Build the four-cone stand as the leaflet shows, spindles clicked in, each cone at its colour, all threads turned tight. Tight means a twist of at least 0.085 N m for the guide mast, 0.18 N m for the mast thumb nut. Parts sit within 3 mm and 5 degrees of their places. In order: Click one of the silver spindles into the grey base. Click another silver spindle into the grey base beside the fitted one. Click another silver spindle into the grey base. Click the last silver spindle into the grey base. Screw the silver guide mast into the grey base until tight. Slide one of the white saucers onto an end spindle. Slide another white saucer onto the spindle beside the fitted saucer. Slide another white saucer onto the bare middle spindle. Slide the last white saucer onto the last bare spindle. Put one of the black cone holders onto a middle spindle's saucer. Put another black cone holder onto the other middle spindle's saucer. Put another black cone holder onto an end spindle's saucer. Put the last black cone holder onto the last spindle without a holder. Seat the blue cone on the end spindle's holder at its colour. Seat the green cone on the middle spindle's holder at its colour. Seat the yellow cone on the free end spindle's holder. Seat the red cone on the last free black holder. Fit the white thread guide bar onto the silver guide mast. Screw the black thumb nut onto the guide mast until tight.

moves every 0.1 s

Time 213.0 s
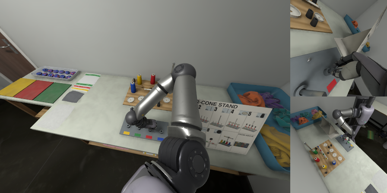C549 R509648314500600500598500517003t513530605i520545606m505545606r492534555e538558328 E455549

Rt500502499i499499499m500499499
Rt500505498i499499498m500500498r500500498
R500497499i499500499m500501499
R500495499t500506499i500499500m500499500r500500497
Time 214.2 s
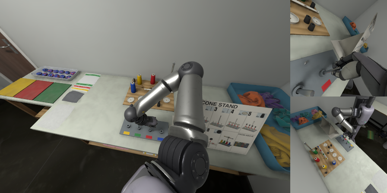C549 R509640314500600500598500517001t512530605i520545605m505543605r492535551e543555326 E455549

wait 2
R500498500t501503500i500499500
Rt500500501i500501500
Rt500499500i500502500m500502500
Rt500498499i500503500m500503500
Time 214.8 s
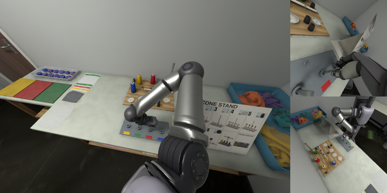C549 R509640315500600500598500517003t512529606i520545605m505543605r492535551e543555326 E455549

R499499499t500497499i500504500m500505500
Rt501493499i500509500m500510500r500500501
Rt501495500r500499502
Rt501498500r500499503
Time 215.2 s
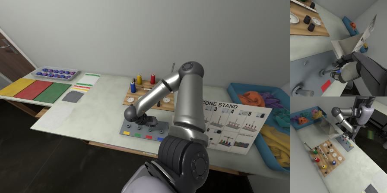C549 R509640314500600500598500517017t512523604i520553605m506553605r492534552e543555326 E455549

hold
Rm500501501r500500502
hold
R500499499
R500494499
R500487499
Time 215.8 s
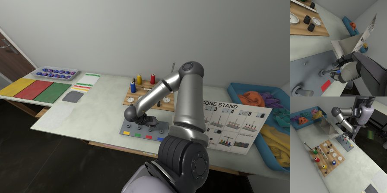C549 R509639314500600500598500517019t513523604i520555605m506555606r492534555e543555326 E455549

R499476502500499500500
R498464507500497500500e517487489
R498458519500493500500e521485486
R497462535500488500500
